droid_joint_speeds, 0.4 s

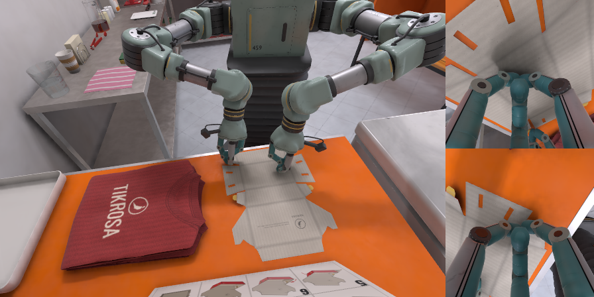R joints 98 27 -110 114 -138 90 61, 508 -115 23, 34 -7 -94, -94 -9 -33, 7, tips 0 -5 142, 9 6 147, 17 -9 108. L joints 99 21 -112 101 -114 71 76, 517 38 15, 18 -14 -97, 96 25 14, 6, tips 0 6 142, 7 -4 145, 17 10 108. Torso joints 273. Base. Camera 943 -43 571, -66 -14 -74, -12 99 -8

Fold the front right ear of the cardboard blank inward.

[-0.02, -0.02, -0.01, 0.00, -0.02, 0.00, 0.03, 0.96, 0.000, 0.000, 0.000, 0.000, 0.000, 0.000, 0.000, 0.000, 0.000, 0.00, 0.00, 0.00, 0.00, 0.00, 0.00, 0.00, 0.92, 0.000, 0.000, 0.000, 0.003, 0.000, 0.000, 0.000, 0.000, 0.000, 0.000, 0.000, 0.000, 0.000]
